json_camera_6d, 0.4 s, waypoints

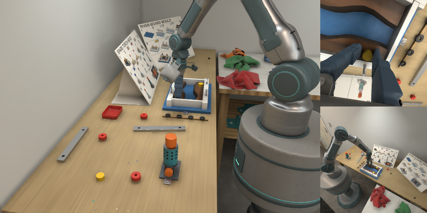R 86 -55 1251, -1 92 40, -18 39 -90, 32. Base. Camera 598, 0 -88 -48
{"arm": {"position": [0.086, -0.055, 1.251], "rotation": [0.984, 0.078, -0.161, -0.179, 0.394, -0.902], "gripper": 0.032}, "base": [0.000, 0.000, 0.000]}

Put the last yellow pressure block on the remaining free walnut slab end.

{"arm": {"position": [0.075, -0.066, 1.205], "rotation": [0.949, 0.145, -0.282, -0.316, 0.378, -0.870], "gripper": 0.035}, "base": [0.000, 0.000, 0.000]}
